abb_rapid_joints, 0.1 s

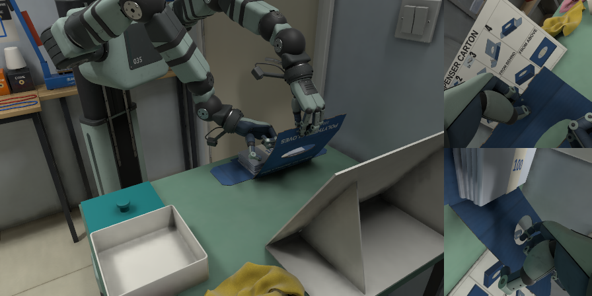R joints 118 -1 26 106 17 53 -78, 595 -74 94, 75 -41 -51, 48 88 0, 36, tips 13 6 94, 13 73 95, 5 37 61, -8 34 54. L joints 116 -19 9 48 -8 -32 -6, 663 -58 171, -2 3 -100, -83 55 4, 0, tips 12 -29 104, 17 -41 105, 4 -41 103, -10 -39 103. Torso joints 714. Base. Camera 895 -732 516, -49 72 -48, 84 55 -4
T_ROB_R: MoveAbsJ [117.6,-0.7,26.2,106.3,16.6,53.1,-77.8], vmax, fine, tool0;
T_ROB_R: g_MoveTo 36.2;
T_ROB_R: Set_thumb [12.9,6.0,94.2];
T_ROB_R: Set_index [12.6,73.0,95.0];
T_ROB_R: Set_middle [5.0,36.6,61.2];
T_ROB_R: Set_ring [-8.2,34.5,53.7];
T_ROB_L: MoveAbsJ [116.4,-19.4,8.6,48.3,-8.3,-31.6,-5.9], vmax, fine, tool0;
T_ROB_L: g_MoveTo 0.0;
T_ROB_L: Set_thumb [12.5,-29.1,104.4];
T_ROB_L: Set_index [17.4,-40.5,104.9];
T_ROB_L: Set_middle [3.6,-40.8,103.5];
T_ROB_L: Set_ring [-10.3,-39.0,102.7];
Set_torso [713.7];
Set_base [0.0,0.0,0.0];

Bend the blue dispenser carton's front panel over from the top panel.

T_ROB_R: MoveAbsJ [118.7,0.5,30.0,109.5,22.5,53.4,-74.0], vmax, fine, tool0;
T_ROB_R: Set_thumb [13.0,6.0,94.2];
T_ROB_R: Set_index [12.5,73.0,95.0];
T_ROB_R: Set_middle [5.0,36.7,61.4];
T_ROB_R: Set_ring [-8.2,33.6,55.1];
T_ROB_L: MoveAbsJ [116.5,-19.3,8.6,48.5,-8.3,-31.3,-6.0], vmax, fine, tool0;
T_ROB_L: Set_thumb [14.6,-43.9,99.3];
T_ROB_L: Set_index [16.6,-36.4,103.2];
T_ROB_L: Set_middle [3.6,-40.4,103.3];
T_ROB_L: Set_ring [-9.9,-37.4,101.9];
Set_base [0.0,0.1,0.0];
